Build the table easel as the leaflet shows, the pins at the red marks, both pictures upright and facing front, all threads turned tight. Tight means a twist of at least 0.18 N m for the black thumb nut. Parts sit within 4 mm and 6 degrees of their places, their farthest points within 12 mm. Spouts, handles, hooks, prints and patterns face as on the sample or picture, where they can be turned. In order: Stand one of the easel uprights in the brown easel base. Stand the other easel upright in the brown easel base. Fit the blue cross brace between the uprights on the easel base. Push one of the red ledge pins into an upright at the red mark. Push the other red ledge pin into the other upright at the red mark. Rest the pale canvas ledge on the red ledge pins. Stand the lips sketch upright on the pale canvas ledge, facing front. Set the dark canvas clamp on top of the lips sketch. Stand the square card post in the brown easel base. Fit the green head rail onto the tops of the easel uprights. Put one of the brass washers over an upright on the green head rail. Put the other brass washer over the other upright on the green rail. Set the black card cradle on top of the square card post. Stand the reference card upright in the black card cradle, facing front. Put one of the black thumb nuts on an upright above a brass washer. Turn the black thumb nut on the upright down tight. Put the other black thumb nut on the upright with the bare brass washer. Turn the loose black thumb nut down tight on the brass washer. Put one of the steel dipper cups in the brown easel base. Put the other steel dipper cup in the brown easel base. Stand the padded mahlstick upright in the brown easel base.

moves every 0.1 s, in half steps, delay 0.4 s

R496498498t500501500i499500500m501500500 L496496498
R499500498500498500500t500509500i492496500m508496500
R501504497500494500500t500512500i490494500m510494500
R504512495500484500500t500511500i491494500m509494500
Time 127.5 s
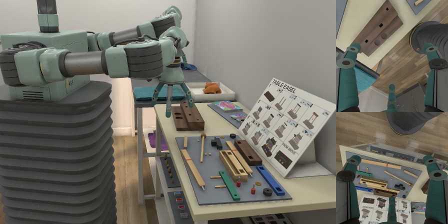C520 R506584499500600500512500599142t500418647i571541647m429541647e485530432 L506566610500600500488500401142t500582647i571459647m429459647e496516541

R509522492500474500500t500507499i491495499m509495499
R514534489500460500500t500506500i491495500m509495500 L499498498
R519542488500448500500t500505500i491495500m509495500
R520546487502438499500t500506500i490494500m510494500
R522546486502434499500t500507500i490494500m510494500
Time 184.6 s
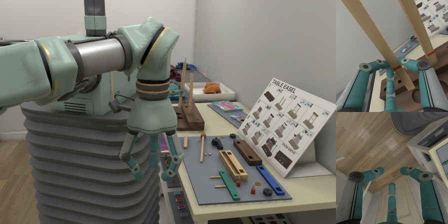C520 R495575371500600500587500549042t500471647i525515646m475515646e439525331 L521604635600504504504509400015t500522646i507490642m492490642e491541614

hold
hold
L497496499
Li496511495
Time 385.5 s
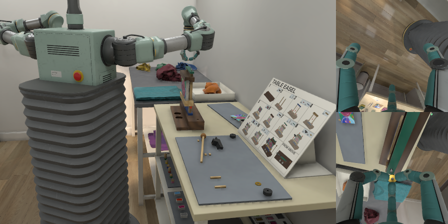C520 R529565645499600500401499511015t500485632i514508632m486508632e541529578 L349574650500600499595500467142t500582646i572459646m428459646e285532627

hold
hold
hold
R500500496
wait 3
R502508499
R503518498
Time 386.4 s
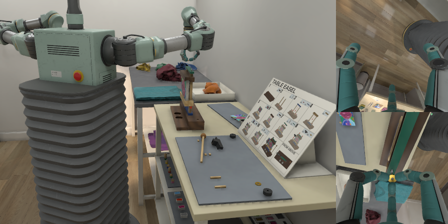C520 R530566644500600500401500512015t500485632i514508632m486508632e541529578 L349574650500600499595500467142t500582646i572459646m428459646e285532627

R503522498
R502520496
R501516497
R501512497
R501508497
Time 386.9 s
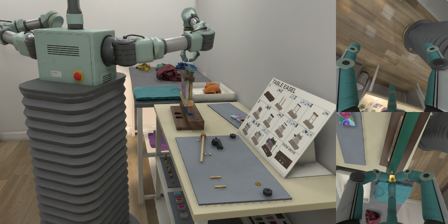C520 R530567644500600500401500512015t500485632i514508632m486508632e542530578 L349574650500600499595500467142t500582646i572459646m428459646e285532627

hold
hold
hold
R501506497
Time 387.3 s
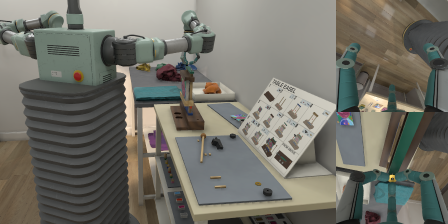C520 R530571644500600500401500512015t500485632i514508632m486508632e542532578 L349574650500600499595500467142t500582646i572459646m428459646e285532627

R501514497
R501516497
hold
hold
hold
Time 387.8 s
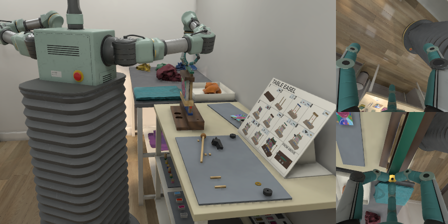C520 R530571644500600500401500512015t500485632i514508632m486508632e542533578 L349574650500600499595500467142t500582646i572459646m428459646e285532627

Rt500502498i496499498m503498498
Rt500501499i499500499m501499499
Rt500499500i501500500m499500500
Rt500498500i502501500m498501500
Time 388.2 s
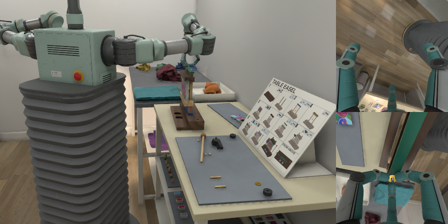C520 R530573644500600500401500512015t500485632i514508632m486508632e542534577 L349574650500600499595500467142t500582646i572459646m428459646e285532627

Rt500496500i504502500m497502500
Rt500496500m496502500
hold
hold
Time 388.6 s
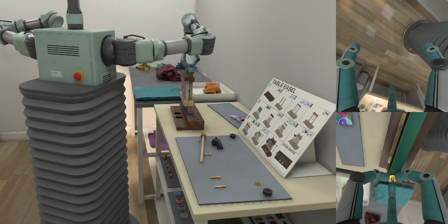C520 R530574644500600500401500512015t500485632i514508632m486508632e542534577 L349574650500600499595500467142t500582646i572459646m428459646e285532627

hold
Ri501501501
hold
hold
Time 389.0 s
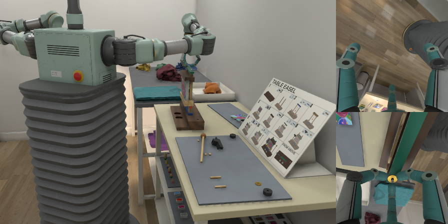C520 R530574644500600500401500512023t500481632i517510632m483509632e542535577 L349574650500600499595500467142t500582646i572459646m428459646e285532627

Ri501501501
hold
R499490498i502501501
R499476498
R502452489500502500500
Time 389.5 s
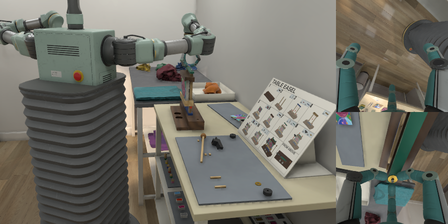C520 R530574644500600500401500512024t500480632i518510632m482510632e542534577 L349574650500600499595500467142t500582646i572459646m428459646e285532627

R513428475501508502500i499499500
R528428444502524506500t500499501
R550452404504546510500e535464406
R562486370502568511500
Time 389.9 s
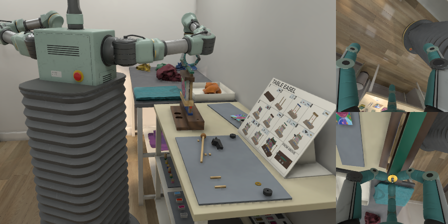C520 R530573644500600500401500512025t500480632i519511633m482510632e542534578 L349574650500600499595500467142t500582646i572459646m428459646e285532627

R568512353500582512500
R563526346498588511500
R557534348496586509500
R553538348494584506500
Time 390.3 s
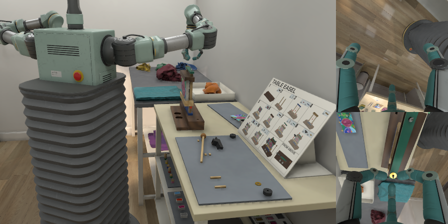C520 R533563638498600501403497523025t500480633i518510633m482510632e544527571 L349574650500600499595500467142t500582646i572459646m428459646e285532627

R551540349494580506500
R548542348493580504500
R548544348493578504500
R547548347493576504500
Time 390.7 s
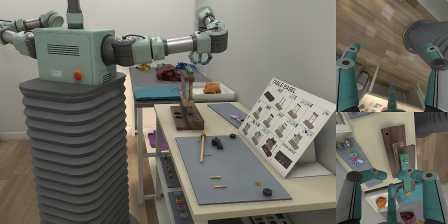C520 R544566614493600504424492564025t500479633i518510633m482510632e551528544 L349574650500600499595500467142t500582646i572459646m428459646e285531627

R547550347493572504500
R546550348492572503500
R544550349492570503500
R542552350491570501500e445538391
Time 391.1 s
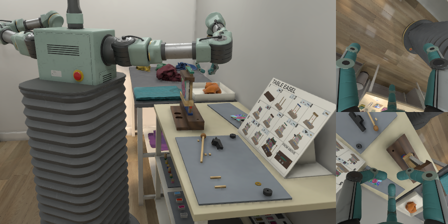C520 R552573589492600504460493591025t500479633i518510633m482510632e550536520 L349574650500600499595500467142t500582646i572459646m428459646e285531627

R540554351493568500500
R540556351493568500500
R540558351493566500500e435536413
R540560351493566500500e433540421
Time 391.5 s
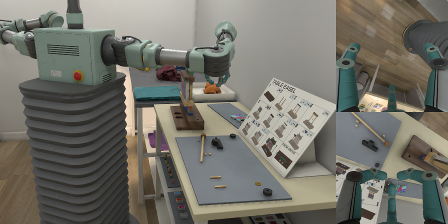C520 R559581565491600504500496600025t500479633i518510633m482510632e543543498 L349574650500600499595500467142t500582646i572459646m428459646e285531627

R539562352494564499500e437544434
R537562353494564499500e436544441
R537564353493562497500e441546452
R534568353493562497500e448548462
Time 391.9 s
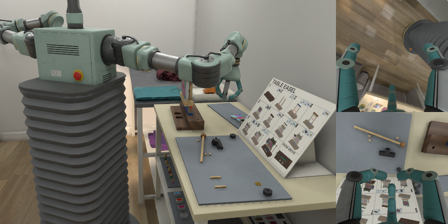C520 R566591540492600504538500593025t500479633i518510633m482510632e532549481 L349574650500600499595500467142t500582646i572459646m428459646e285531627

R533570354493560497500e451552472
R531572355495558496500e457554480
R532572356495558496500e463556490
R529576359494556494500e473556498
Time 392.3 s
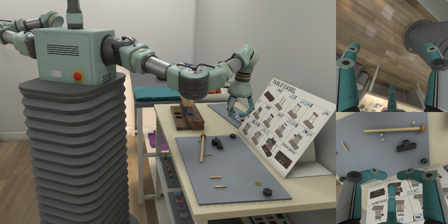C520 R572601516493600503568502573025t500479633i518510633m482510632e522556471 L349574650500600499595500467142t500582646i572459646m428459646e285531627

R528578361494554494500e481556507
R523574372496548493500e489550512
R519566388497542495500e496540517
R514552413497532495500
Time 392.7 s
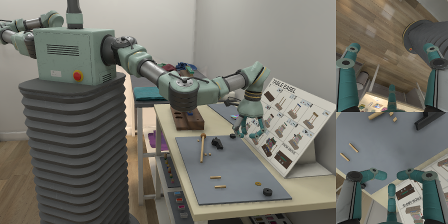C520 R577613493496600502589503546025t500479633i518510633m482510632e515565468 L349574650500600499595500467142t500582646i572459646m428459646e285531628

R511536439498522497500
R507520462498512497500
hold
hold
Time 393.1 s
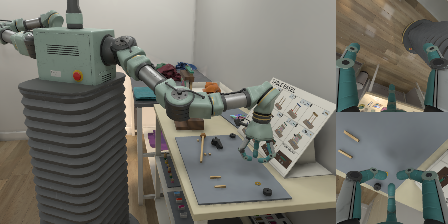C520 R581626471498600501598501519025t500479633i518510633m482510632e512573469 L349574650500600499595500467142t500582646i572459646m428459646e285531628

hold
hold
hold
hold
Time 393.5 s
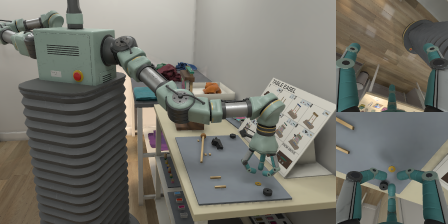C520 R583631463500600500600500509025t500479633i518510633m482510632e513575471 L349574650500600499595500467142t500582646i572459646m428459646e285531628

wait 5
R498516501
R498536501
R497552499
R497556499
R497548499
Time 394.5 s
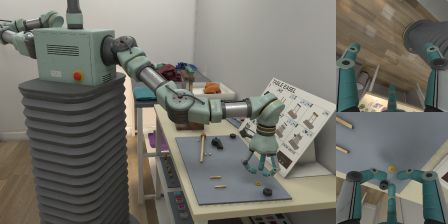C520 R583631463500600500600500509025t500479633i518510633m482510632e513575471 L349574650500600499595500467142t500582646i572459646m428459646e285531628

R497538499
hold
R498508497
hold
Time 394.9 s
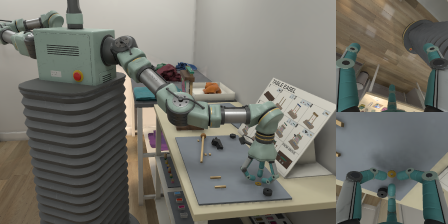C520 R583639463500600500600500509025t500479633i518510633m482510632e513578473 L349574650500600499595500467142t500582646i572459646m428459646e285531628

hold
hold
Rt500505500i496498500m504498501
R498500497
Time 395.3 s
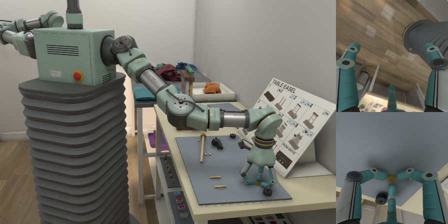C520 R583643463500600500600500509025t500480633i518510632m482510632e514580474 L349574650500600499595500467142t500582646i572459646m428459646e285531628

Ri496498500m504498500
Rt500504500i496498500m505498500
Rt500504500i496498500m504498500
Rt500501500i498499500m502499500
Rt500501499i497498498m503498498
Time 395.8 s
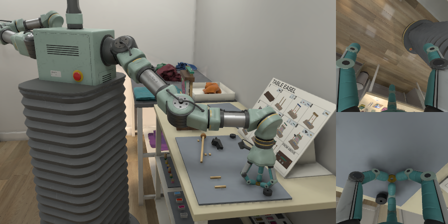C520 R583643463500600500600500509018t500484632i515509632m485509633e514580474 L349574650500600499595500467142t500582646i572459646m428459646e285531628

Rt500502497i495497496m505497496
R499496498
R497486499500502500500
R497464499e497490492
R496432505502500499500e496478483
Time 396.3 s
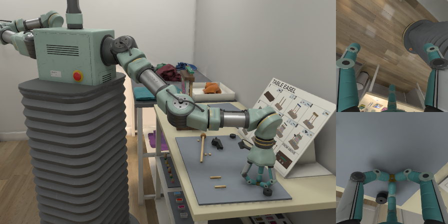C520 R583642463500600500600500509015t500485633i514508633m486508633e514580474 L349574650500600499595500467142t500582646i572459646m428459646e285531628

R495408529504492500500
R494398568508482497500
R492400607511468495500
R490404630513452494500e499470484
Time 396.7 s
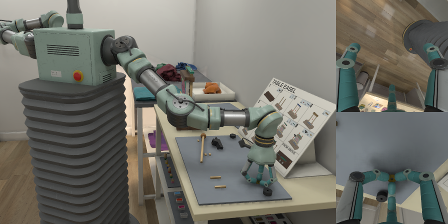C520 R583640463500600500600500508015t500485632i514507633m486507633e513579474 L349574650500600499595500467142t500582646i572459646m428459646e285531628

R486408639513438494500e509470492
R483410641512430492500e518468498
R481410642511424491500e524468504
R480412643510420489500e532468513
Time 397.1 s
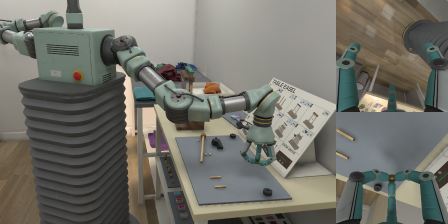C520 R582624475502600504598497519015t500485632i514507632m486507633e512574470 L349574650500600499595500467142t500582646i572459646m428459646e285531628

R477414643509416487500e539470520
R475414644508414486500e543470527
R471416641505410485500e550468534
R470418642504408483500e557466545
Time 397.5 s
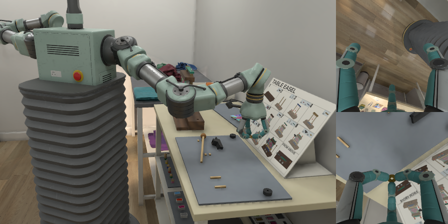C520 R580610498504599511583491554015t500485632i514507632m486507633e513569469 L349574650500600499595500467142t500582646i572459646m428459646e285531628

R465420643502406485500e562464553
R464420644501404483500e566460562
R459422644498402482500e569454572
R455426645495400482500e571450583
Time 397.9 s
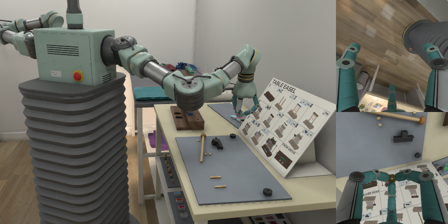C520 R577596522505599516547483587015t500485632i513507632m486507633e520564472 L349574650500600499595500467142t500582646i572459646m428459646e285531628

R449430644494398483500e570446591
R445432644494398483500e567442602
R439434643492396484500e563434610
R435438643490396485500
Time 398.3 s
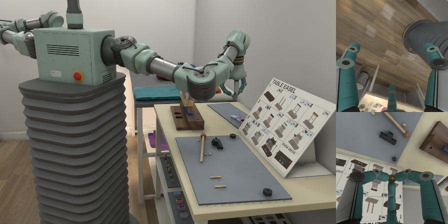C520 R572584545506598518494482598015t500485632i513507632m486507633e531558481 L349574650500600499595500467142t500582646i572459646m428459646e285531628

R428446640487396487500
R420452639485398488500
R410462635483406492500
R400470630483416496500
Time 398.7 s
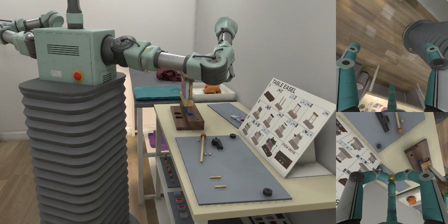C520 R563574569505598517439490579015t500485632i514507632m486507633e542548497 L349574650500600499595500467142t500582646i572459646m428459646e285531627

R399482617484438501500
R405490596485462502500
R421498569488484503500
R441500545
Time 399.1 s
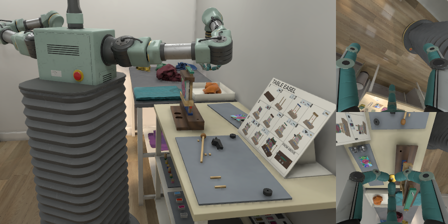C520 R551566592503599510406500534015t500485632i514507632m486507633e550534518 L349574650500600499595500467142t500582646i572459646m428459646e285531627

R463502524497500502500
R482500509
hold
hold
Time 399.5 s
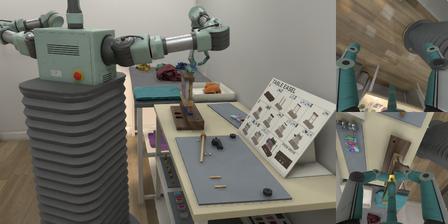C520 R536565608501600501401501512015t500485632i514507632m486507633e550524539 L349574650500600499595500467142t500582646i572459646m428459646e285531627

hold
hold
hold
hold
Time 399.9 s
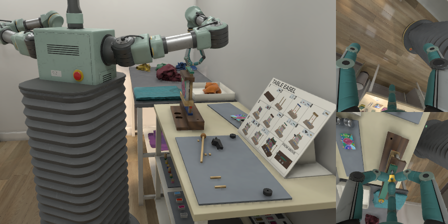C520 R533566610500600500401500512015t500485632i514507632m486507633e550523544 L349574650500600499595500467142t500582646i572459646m428459646e285531627

R499508498
R499520498
R499524498
R499522498t500502499
R499516498
R499514498
R499508498
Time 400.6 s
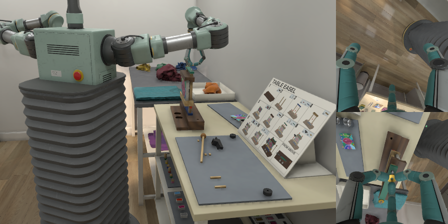C520 R533567611500600500401500513015t500485632i514507632m486507633e550524544 L349574650500600499595500467142t500582646i572459646m428459646e285531627

hold
hold
hold
R499508498
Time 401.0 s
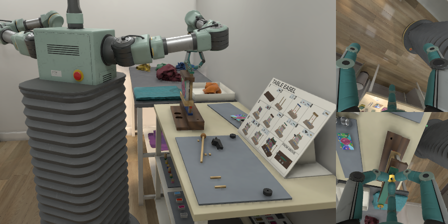C520 R533571611500600500401500513015t500484632i513507632m486507633e550525543 L349574650500600499595500467142t500582646i572459646m428459646e285531627

R499514498
R499516498
hold
hold
hold
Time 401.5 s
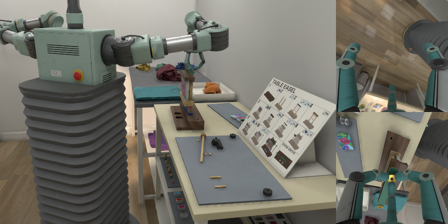C520 R533571611500600501401500513015t500484632i513507632m486507633e551526543 L349574650500600499595500467142t500582646i572459646m428459646e285531627

Rt500501499i498498498m503499498
Rt500501500i499500500m501500500
Rt500498500i501501500m499501500
Rt500497500i503502500m497502500
Rt500496500i504502500m496502500
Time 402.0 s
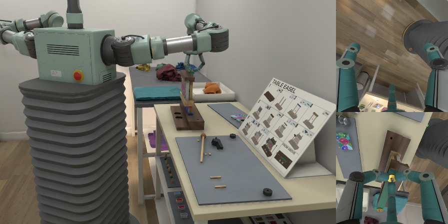C520 R533573611500600501401500513015t500484632i513507632m486507632e551527543 L349574650500600499595500467142t500582646i572459646m428459646e285531627

R501498497
Rt500498500m497502501
Ri502501501
Rm498501501
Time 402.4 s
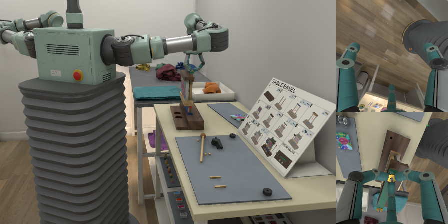C520 R533574611500600501401500513017t500483632i514508632m486508632e551527543 L349574650500600499595500467142t500582646i572459646m428459646e285531627

Rm498501501
hold
Ri501501501
hold
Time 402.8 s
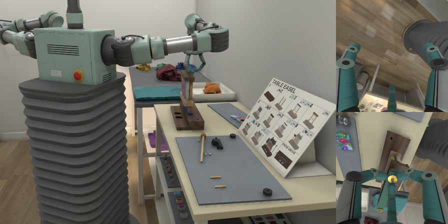C520 R533574611500600500401500513023t500480632i517509632m483509632e551527543 L349574650500600499595500467142t500582646i572459646m428459646e285531627

hold
R498482497m499500501
R501464494
R521442484508496505500
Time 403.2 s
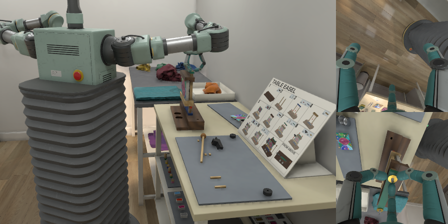C520 R533574611500600501401500513025t500480632i518510632m482510632e551527543 L349574650500600499595500467142t500582646i572459646m428459646e285531627

R546438468515494509500m501500500
R574480446516490514500
R591536428506488513500
R596588416492488510500
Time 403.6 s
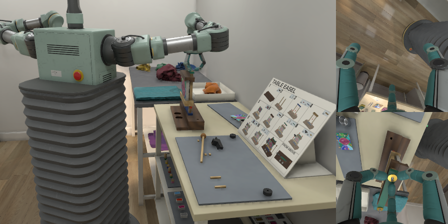C520 R533572611500600500401500513026t500480632i518510633m481510633e551526543 L349574650500600499595500467142t500582646i572459646m428459646e285531627

R590612410479488504500
R574620403474490500500
R559620396472492497500
R546618386475494494500
